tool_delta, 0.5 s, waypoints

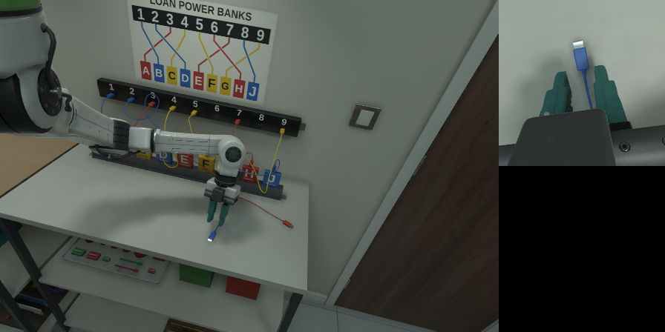R -22 630 584, -12 94 -33, -94 0 33, 27. Base. Camera 1549, 7 58 81, 99 -13 0

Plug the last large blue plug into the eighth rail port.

R500499545501500498500 B500500500
